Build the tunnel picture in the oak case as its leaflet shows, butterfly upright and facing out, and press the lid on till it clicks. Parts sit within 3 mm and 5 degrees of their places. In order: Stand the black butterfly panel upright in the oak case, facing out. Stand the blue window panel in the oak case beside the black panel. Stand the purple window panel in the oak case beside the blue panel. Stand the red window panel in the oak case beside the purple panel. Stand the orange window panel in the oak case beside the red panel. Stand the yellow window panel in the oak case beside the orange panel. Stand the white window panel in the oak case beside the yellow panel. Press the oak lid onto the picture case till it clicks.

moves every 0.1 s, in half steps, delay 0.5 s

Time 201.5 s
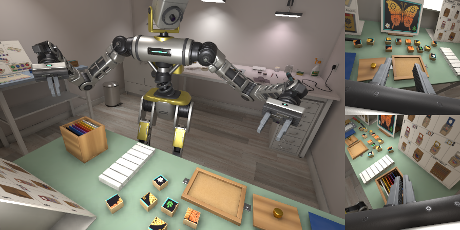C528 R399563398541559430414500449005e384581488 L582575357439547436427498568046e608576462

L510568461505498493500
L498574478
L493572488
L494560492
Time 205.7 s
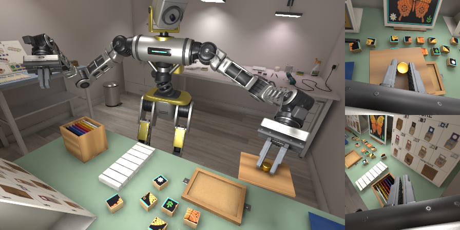C528 R392557398535557426410500457005e381578488 L565583333449565443426500567023e606564433

L416500539500504500500
L417500540500504500500e477526490
L419500539498504501500
L420500538500504500500
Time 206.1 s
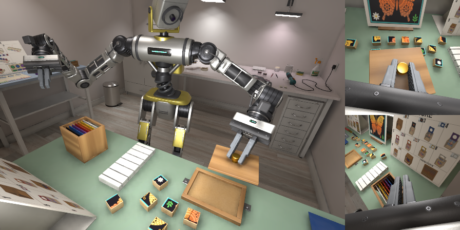C528 R392557398535557426410500457005e381578488 L546583342447564445428500569023e606566435

L419500539500504500500
L417500540500504500500
L417500540501504502500
L417500538501504502500
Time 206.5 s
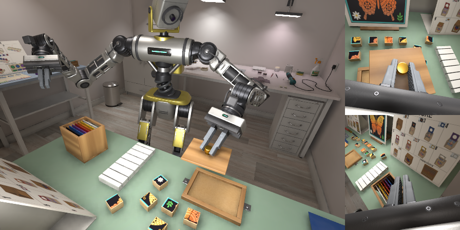C528 R392557398535557426410500457005e381578488 L530583349446564446429500571023e603569434

L417500538498504501500
L419500539498504501500
L420500541500504500500
L419500539500504500500
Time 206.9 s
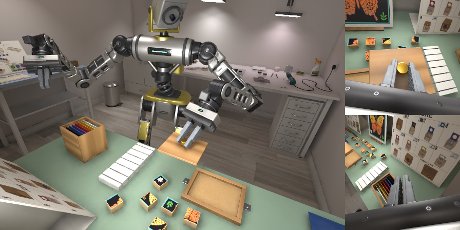C528 R392557398535557426410500457005e381578488 L510584358444565448431500573023e593577428

L419500539500504500500
L419500539500504500500
L419500539501504502500
L419500539501504502500
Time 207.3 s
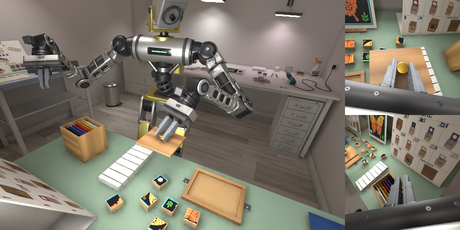C528 R392557398535557426410500457005e381578488 L493584366443564449433500575023e581583424

L419500539500504500500
L417500540
L417500540500504500500
L419500539
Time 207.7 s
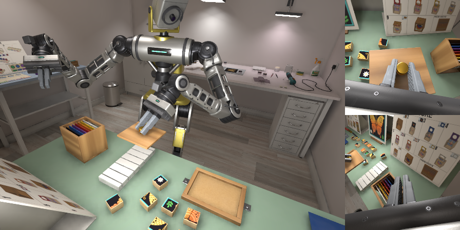C528 R392557398535557426410500457005e381578488 L477584373442564450435500576023e570586420

L420500538500504500500e431494494
L420500541500504500500e441478480
L423500538e449466471
L440498530500502503500e462464474
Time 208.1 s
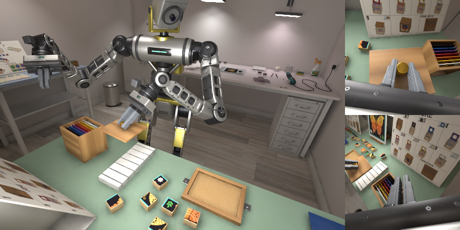C528 R392557398535557426410500457005e381578488 L459584382441564452437500578023e554588418

L458500521501504502500e475470479
L479500512e487482487
hold
L500498500
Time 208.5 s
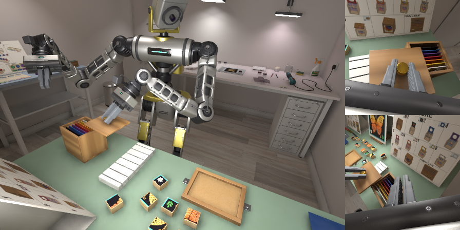C528 R392557398535557426410500457005e381578488 L440585391440564453439500579023e536585415

hold
L497500500
L478500502500500497500e478482492
L454500503499500493500e456460484
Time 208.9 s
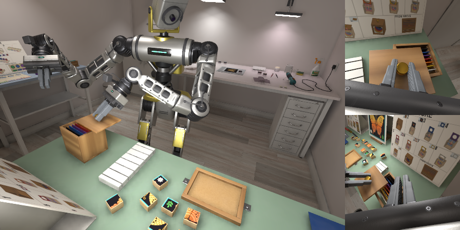C528 R392557398535557426410500457005e381578488 L434585393439564454440500580023e533581412

L433500505501500492500e437442479
L427502504501500492500e431436484
L443510502501498492500e447448491
L466516502e469462494
L484518502e489478493
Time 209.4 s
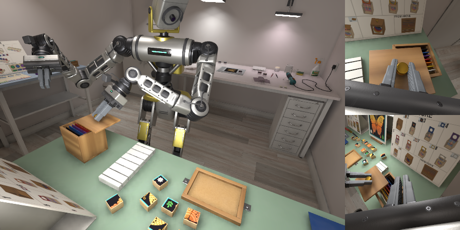C528 R392557398535557426410500457005e381578488 L431585394439565455440500580023e529577410

L496514501e499488493
L498510501e502490493
L499508498e502488493
L496504498e498486494
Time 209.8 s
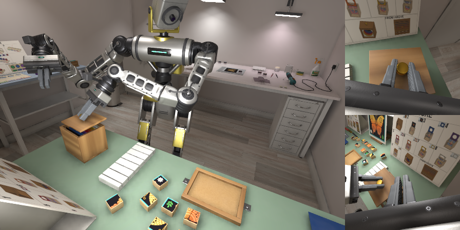C528 R392557398535557426410500457005e381578488 L418587394444569454439504579023e517566407

L493502498e496486495
L494500499500500503500
L498502501498500507500
L504506502496500511500
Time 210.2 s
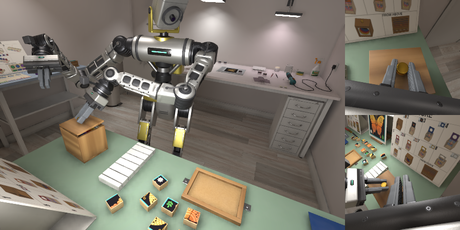C528 R392557398535557426410500457005e381578488 L417589394444569454440504580023e517564406

L503508500497502510500
L502506499499500506500
L500502500500500503500
hold
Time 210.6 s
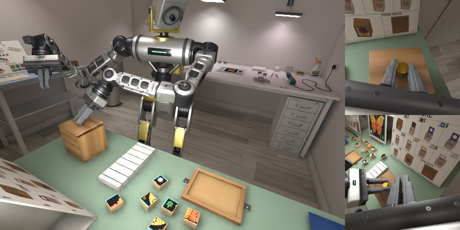C528 R392557398535557426410500457005e381578488 L416590394444569454439503579023e517561405

hold
L500508500
L502512499
L502518499500500500500
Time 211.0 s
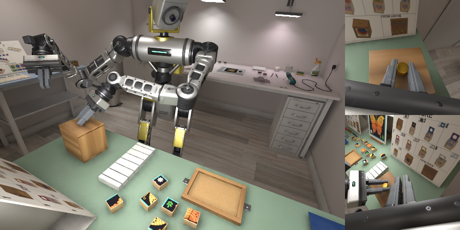C528 R392557398535557426410500457005e381578488 L416591394440565453440501580023e520564405

L502524499
L502528499
L502530499
L499530498
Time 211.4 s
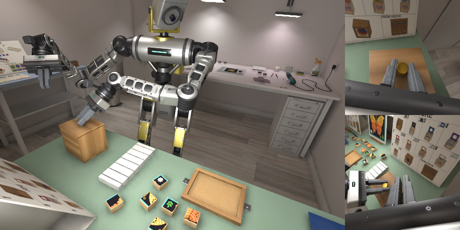C528 R392557398535557426410500457005e381578488 L416591394439564453440501580023e520564405

hold
L500522500
L500514500
L500506500
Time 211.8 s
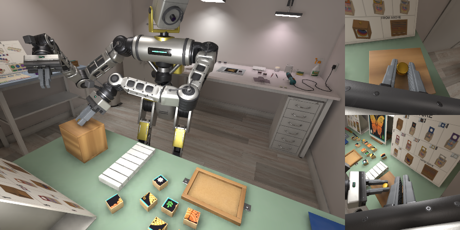C528 R393557398535557426410500457005e381578488 L417591394438562453440500580023e521565406

L499502498
L499500498
hold
hold
L500500500500500500523
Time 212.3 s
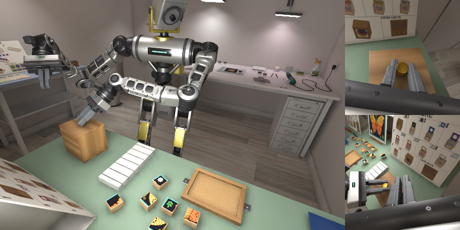C528 R392557398535557426410500457005e381578488 L417591394438563453440501580023e521565405

hold
hold
hold
L504492502
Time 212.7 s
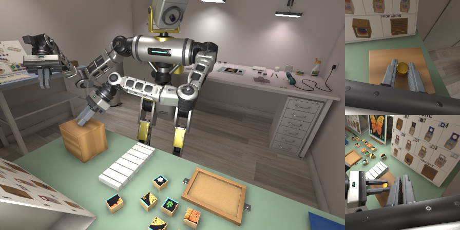C528 R392557398535557426410500457005e381578487 L417591394439564453440500580023e520565405

L512476508
L525456519
L537442527
L543438532
L545438534
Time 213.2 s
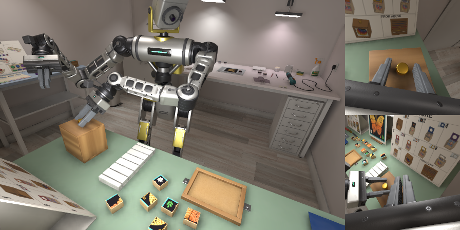C528 R392557398535557426410500457005e381578488 L417591394439564453440501580046e521565405

L538448529
L527462522
L517478512
L507490505
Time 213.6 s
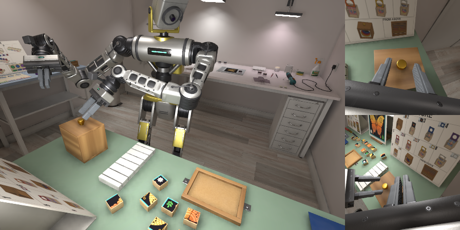C528 R392557398535557426410500457005e381578488 L423581399439564453440500580046e524561402

L501498502
hold
hold
hold
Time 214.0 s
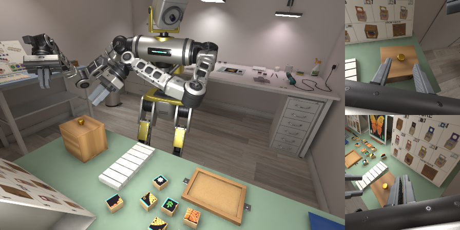C528 R392557398535557426410500457005e381578488 L430571404439564453440500580046e526558401

hold
hold
hold
hold
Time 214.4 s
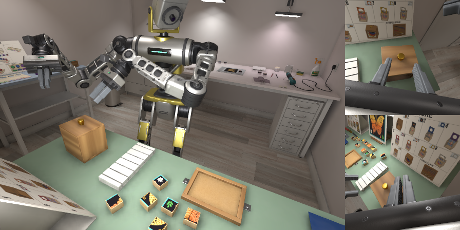C528 R392557398535557426410500457005e381578488 L430571405439564453440500580046e526558401

hold
hold
hold
hold
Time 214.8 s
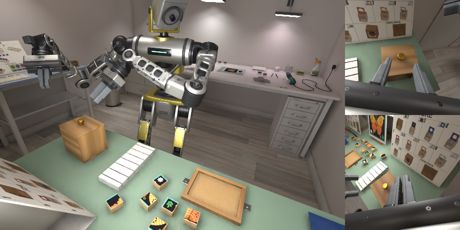C528 R392557398535557426410500457005e381578488 L430571405439564453440501580046e526558401

hold
hold
hold
hold
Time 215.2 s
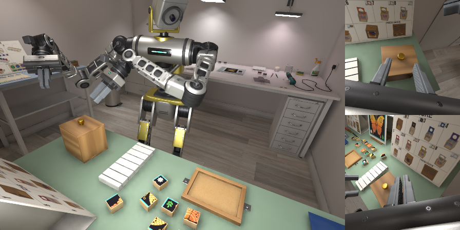C528 R392557398535557426410500457005e381578488 L430571405439564453440501580046e526558401

done
